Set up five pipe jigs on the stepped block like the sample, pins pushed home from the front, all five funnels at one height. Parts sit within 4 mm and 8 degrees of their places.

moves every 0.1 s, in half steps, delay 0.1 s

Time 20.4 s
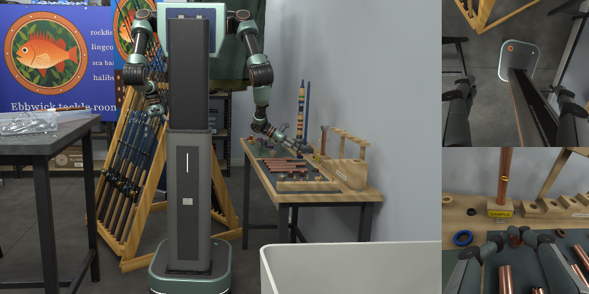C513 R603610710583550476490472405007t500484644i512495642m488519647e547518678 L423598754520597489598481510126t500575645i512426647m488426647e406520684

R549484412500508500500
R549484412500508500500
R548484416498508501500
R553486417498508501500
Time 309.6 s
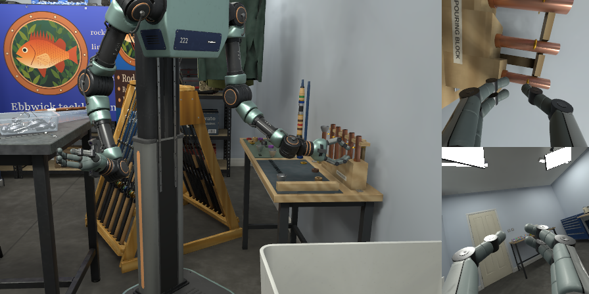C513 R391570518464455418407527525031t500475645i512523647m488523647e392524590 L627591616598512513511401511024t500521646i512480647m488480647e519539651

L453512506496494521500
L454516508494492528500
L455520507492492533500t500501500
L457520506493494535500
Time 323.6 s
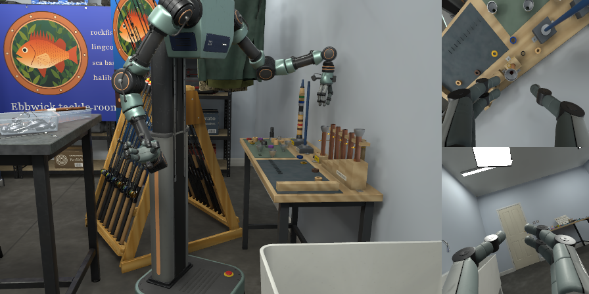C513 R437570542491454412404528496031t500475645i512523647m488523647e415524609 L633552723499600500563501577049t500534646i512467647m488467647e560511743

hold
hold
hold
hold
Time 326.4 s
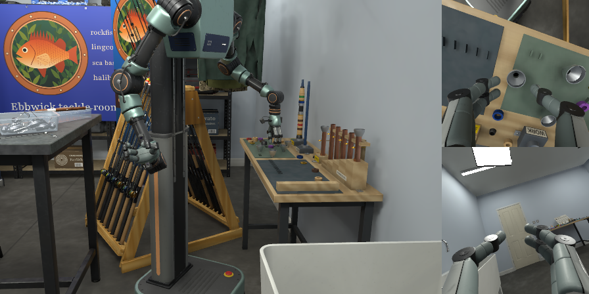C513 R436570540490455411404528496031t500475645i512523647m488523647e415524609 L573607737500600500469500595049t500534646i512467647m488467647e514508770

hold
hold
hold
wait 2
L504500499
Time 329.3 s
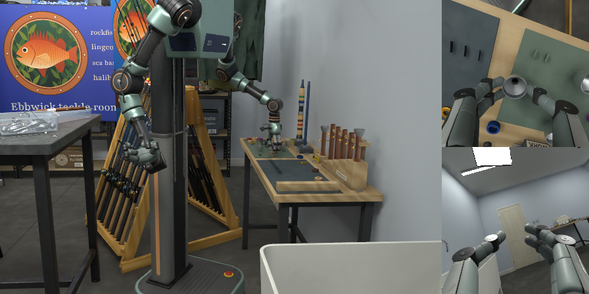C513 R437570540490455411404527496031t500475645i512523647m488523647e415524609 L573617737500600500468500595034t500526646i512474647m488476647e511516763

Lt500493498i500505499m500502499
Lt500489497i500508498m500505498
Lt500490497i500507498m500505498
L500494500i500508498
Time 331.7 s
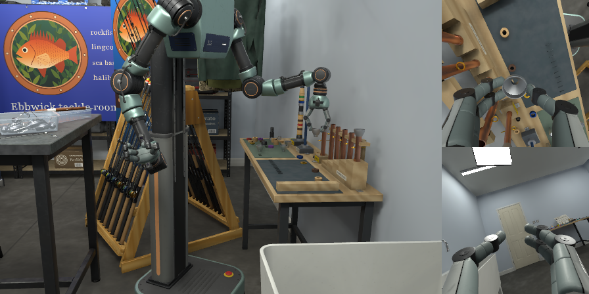C513 R437570540490455411404527496031t500475645i512523647m488523647e415524609 L612574668496600496407498536031t500525645i512475647m488478646e544532702

L554452418502470499500
L560458424503468497500
L562466434505468496500
L562472445502472495500
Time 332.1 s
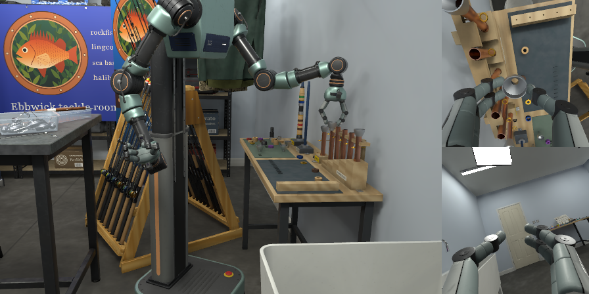C513 R437570540491455411404527496031t500475645i512523647m488523647e415524609 L626563648497600499400497509031t500525645i512475647m488478646e559518680

L557484460502478495500
L546492475500484496500
L529500491
L513504501499498498500
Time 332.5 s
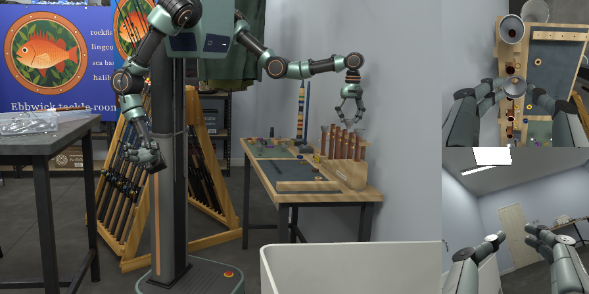C513 R437570540491455411404527496031t500475645i512523647m488523647e415524609 L638560639499600500400499494031t500525645i512475647m488478646e568508675

hold
L499498503
hold
hold
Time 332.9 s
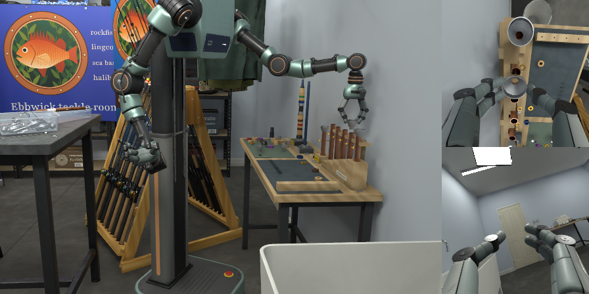C513 R437570540491455411404527496031t500475645i512523647m488523647e415524609 L639561639500600500400500494031t500525645i512475647m488478646e568507675

hold
hold
hold
L497498503
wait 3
L497500499
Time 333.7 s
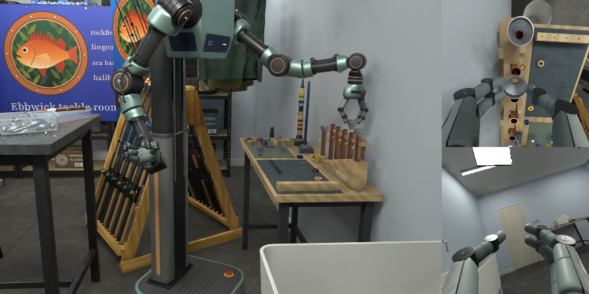C513 R437570540491455411404527496031t500475645i512523647m488523647e415524609 L639561640500600500400500494031t500525645i512475647m488478646e568507675

L498504494
L498508490
L497510488
L496512491497500499500
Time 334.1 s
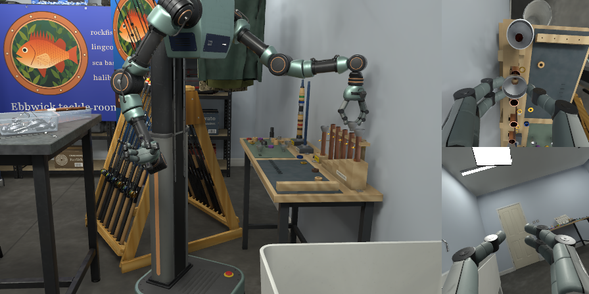C513 R437570540491455411404527496031t500475645i512523647m488523647e415524609 L639563638500600500400500494031t500525645i512475647m488478646e568507675

L499510496
L498512501
L499510503
L498506501
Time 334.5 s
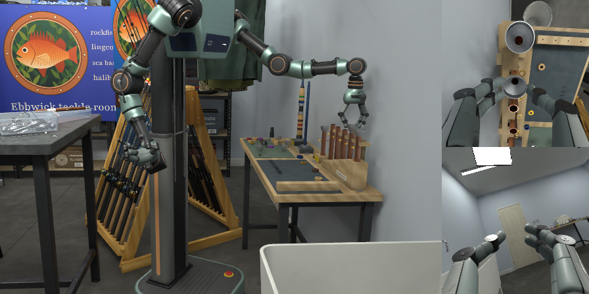C513 R437570540491455411404527496031t500475645i512523647m488523647e415524609 L639566637500600499400500494031t500525645i512475647m488478646e568507674

L498504501
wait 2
Lt500492498i500507499m500506499
Lt500497499i500503499m500502499
L499500503t500501500i500499500m500499500
Lt500502500i500498500m500498500
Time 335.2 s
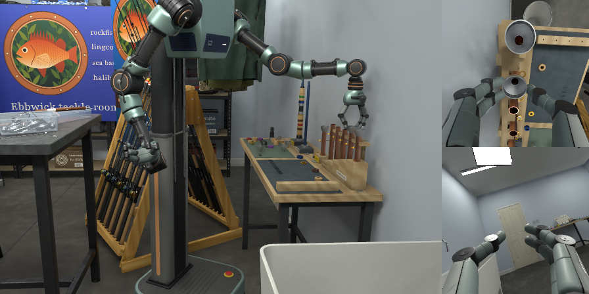C513 R437570540491455411404527496031t500475645i512523647m488523647e415524609 L639567637500600499400500494034t500526646i512474647m488477646e568507674

Lt500503500i500497500m500496500
Lt500504500i500496500m500495500
Lt500507500i500493500m500492500
Li500495500m500493500
hold
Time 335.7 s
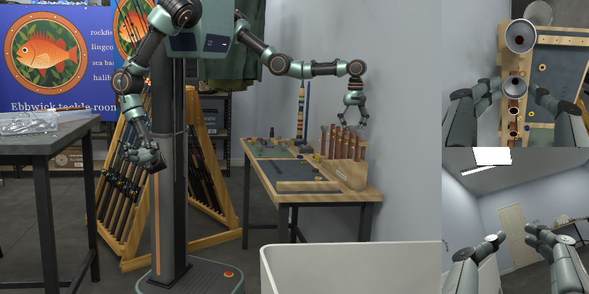C513 R437570540491455411404527496031t500475645i512523647m488523647e415524609 L639567637500600499400500494044t500531646i512469647m488471646e568507674

L496498501
hold
hold
L498496501
L498492501
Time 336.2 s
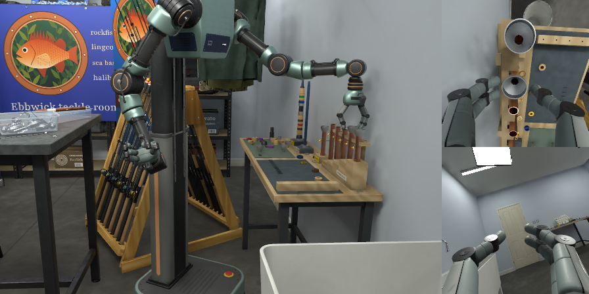C513 R437570540491455411404527496031t500475645i512523647m488523647e415524609 L639567637500600499400500494050t500534645i512467647m488467646e568507674

L498488501
L496476501
L494464500
L485458500
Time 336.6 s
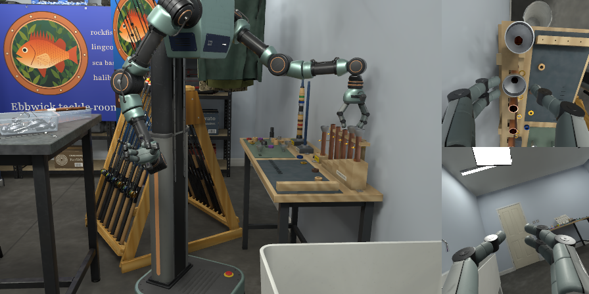C513 R437570540491455411404527496031t500475645i512523647m488523647e415524609 L639564637500600499400500494050t500534645i512467647m488467646e568507674

L472456500
L463460500
L461468498
L468478500
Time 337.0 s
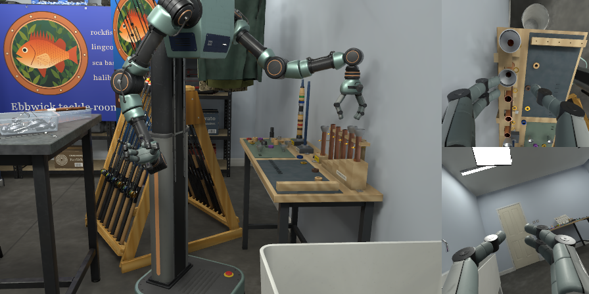C513 R437570540490455411404527496031t500475645i512523647m488523647e415524609 L634555636501600499400501494050t500534645i512467647m488467646e564511674

L479486502
L490494502
hold
L499498503
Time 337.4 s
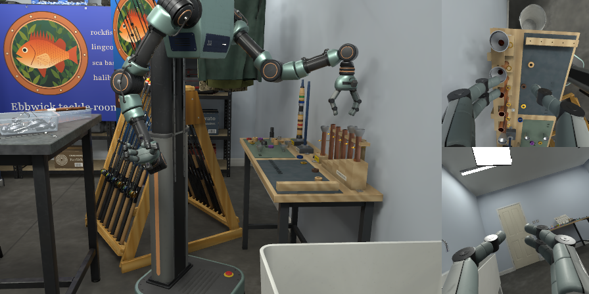C513 R437570540491455411404527496031t500475645i512523647m488523647e415524609 L629552636501600499400501494050t500534645i512467647m488467646e560514673

hold
hold
hold
B498504500
B492515500
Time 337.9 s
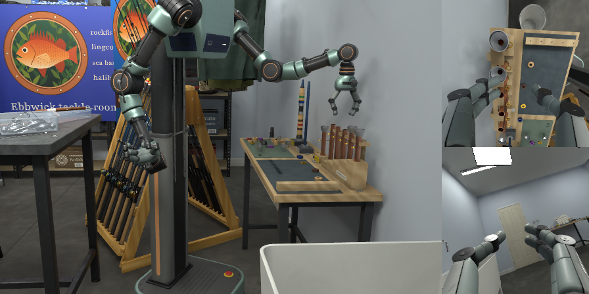C513 R437570540491455411404527496031t500475645i512523647m488523647e415524609 L629552636500600499400500494050t500534645i512467647m488467646e560514673

B485529500
B480539501
B480539501
B484531500
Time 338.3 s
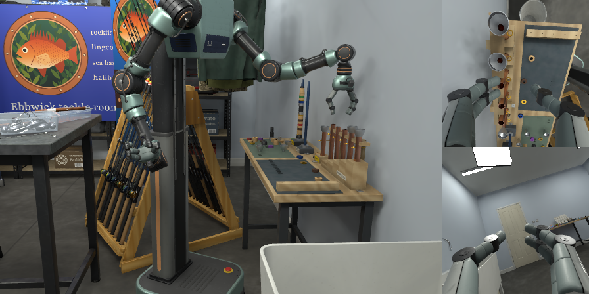C513 R436571555491455411404528496031t500475645i512523647m488523647e415524627 L628552651500600499400500494050t500534645i512467647m488467646e560514691

B492517500
hold
hold
L500502483503500501500
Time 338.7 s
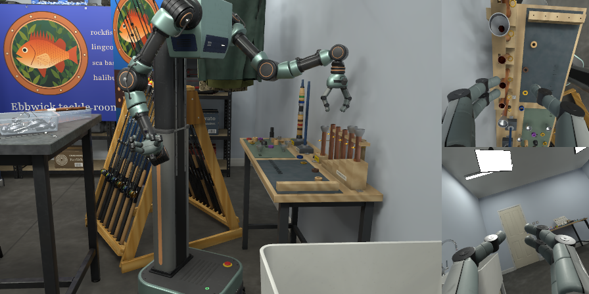C513 R436570563491455411404527496031t500475645i512523647m488523647e415524631 L628552660501600498400500494050t500534645i512467647m488467646e560513695

hold
hold
hold
hold
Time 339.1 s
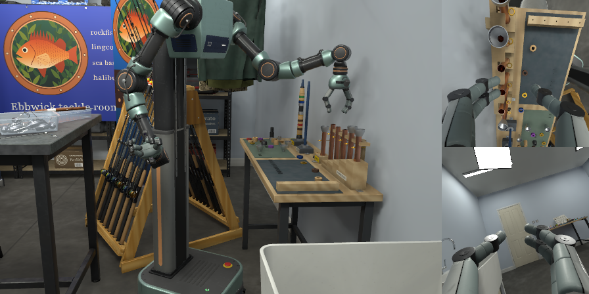C513 R436571561491455411404527496031t500475645i512523647m488523647e415524631 L628552657500600499400500494050t500534645i512467647m488467646e560513695

hold
hold
L497500499
L493506514500494500500
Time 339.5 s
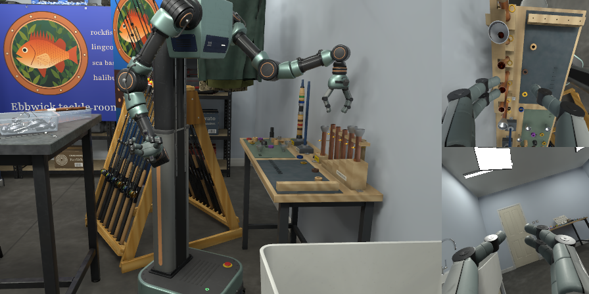C513 R436570562491455411404527496031t500475645i512523647m488523647e415524631 L628552658500600499400500494050t500534645i512467647m488467646e560513695

L485516532498488501500
L476532553496478501500
L463546571497470503500
L456550580500466504500
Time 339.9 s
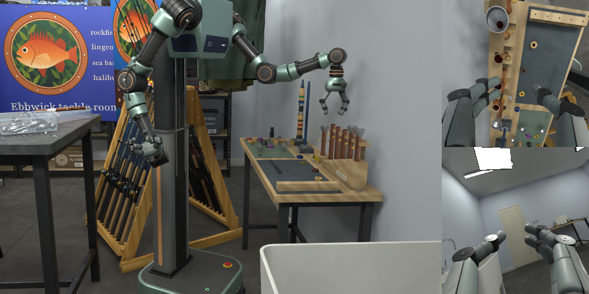C513 R436570562491455411404527496031t500475645i512523647m488523647e415524631 L625557664500600498401499484050t500534645i512467647m488467646e557519700

L453550581499466503500
L448552585499464503500
L446550586501464502500
L450548585501466502500
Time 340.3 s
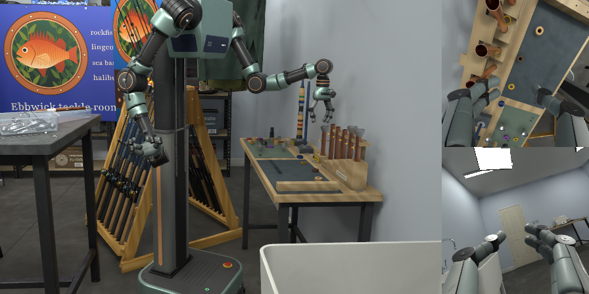C513 R436570562491455411404527496031t500475645i512523647m488523647e415524631 L615568682498600497409497459050t500534645i512467647m488467646e546530716

L450548585501466502500
L447546583501466502500
L445546584500464500500
L447542583500464500500
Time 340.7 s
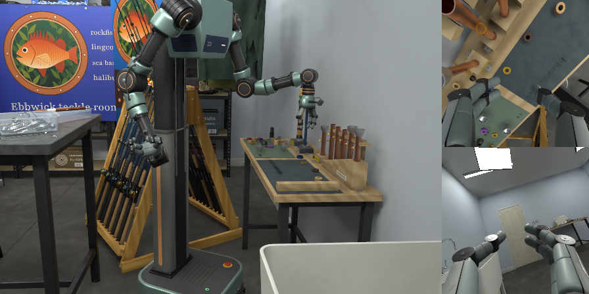C513 R436570562491455411404527496031t500475645i512523647m488523647e415524631 L604579701498600497423496436050t500534645i512467647m488467646e535535736

L446544586502464499500
L445540582502466499500
L443540583503466501500
L442538581503466501500
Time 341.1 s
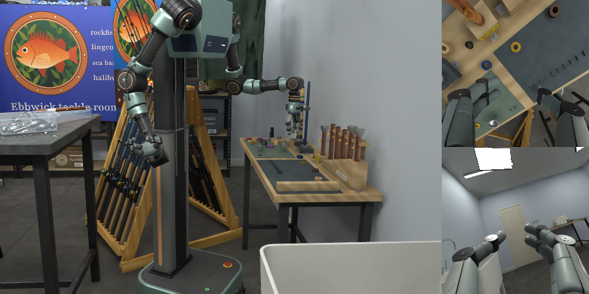C513 R436570562491455411404527496031t500475645i512523647m488523647e415524631 L591590722499600497446497416050t500534645i512467647m488467646e521530765

L440540582502464499500
L440538582502464499500
L439536580502466499500
L437534581502466499500
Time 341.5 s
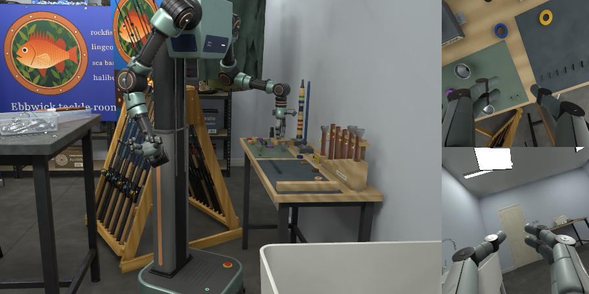C513 R436570562491455411404527496031t500475645i512523647m488523647e415524631 L578599740500600499470499404050t500534645i512467647m488467646e513516784

L436532583501464502500
L439528580501464502500
L443524574502468499500
L458516556502476499500
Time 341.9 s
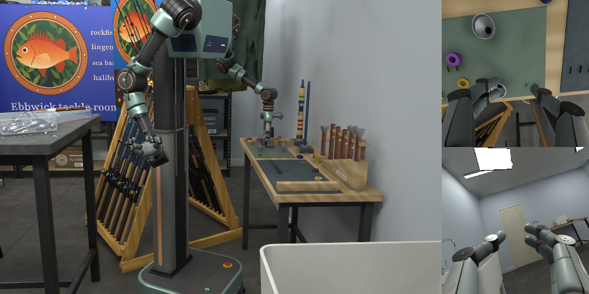C513 R436570562491455411404527496031t500475645i512523647m488523647e415524631 L566605756499600499494499400050t500534645i512467647m488467646e511504794

L475508534500486500500
L489502515500494500500
hold
hold
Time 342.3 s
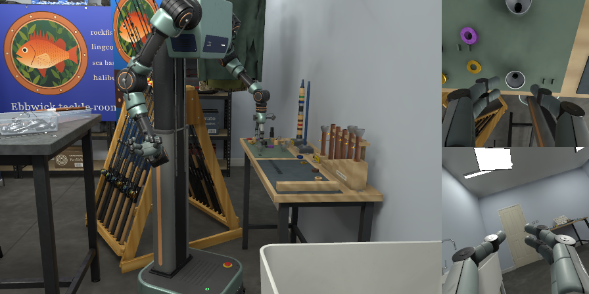C513 R436570562491455411404528496031t500475645i512523647m488523647e415524631 L559608765500600500506500400050t500534645i512467647m488467646e511496799

hold
hold
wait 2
L500500496
hold
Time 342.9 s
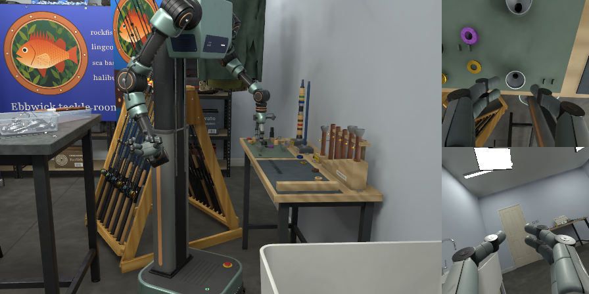C513 R436570562491455411404528496031t500475645i512523647m488523647e415524631 L559608765500600500506500400050t500534645i512467647m488467646e511496799

L501498497
hold
hold
L502508499
L502520499
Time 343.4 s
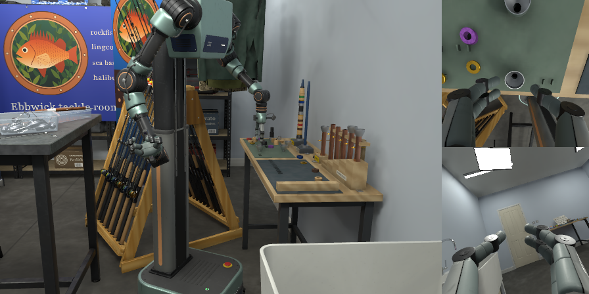C513 R436570562491455411404527496031t500475645i512523647m488523647e415524631 L559608765500600500506500400050t500534645i512467647m488467646e510497799

L500530500
L499534498
L499528498
L499516498
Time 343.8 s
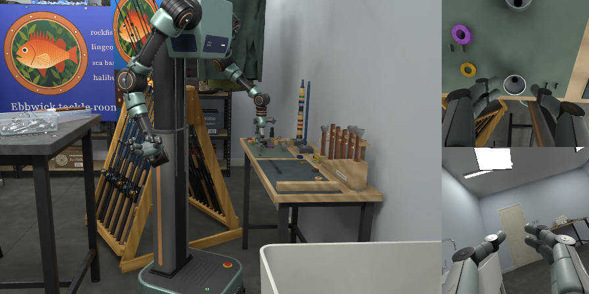C513 R436570562491455411404528496031t500475645i512523647m488523647e415524631 L560614765500600500506500400050t500534645i512467647m488467646e506504794

L500506500
hold
hold
Lt500496500i500504500m500504500
Lt500495500i500505500
